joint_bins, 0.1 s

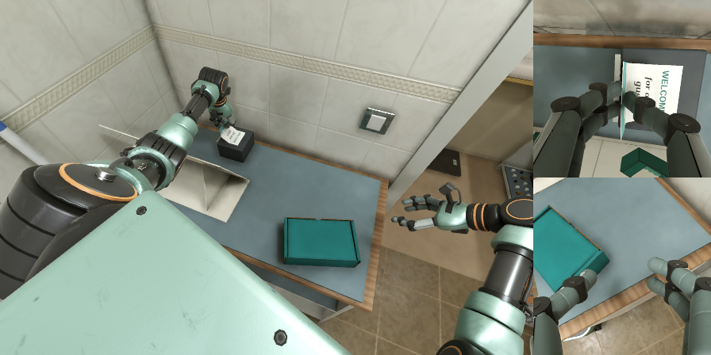R joints 31 -2 73 43 -98 21, 584 -63 184, 3 69 -72, 98 -16 -12, 52, tips 0 -35 145, 12 34 146, -12 34 146. L joints 32 39 56 25 -79 86, 568 613 141, 19 20 -96, 28 -95 -14, 0, tips 0 9 145, 12 -5 147, -12 -4 146. Torso joints 858. Base. Head 38 54. Camera 113 47 770, 46 36 -81, 61 -79 0

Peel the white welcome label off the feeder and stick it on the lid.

128 128 128 128 128 128 106 128 128 128 128 128 128 128 128 128 128 128 135 128 122 131 0 128 128 128 128 128 128 128 128 128 128 128 128 128 128 128
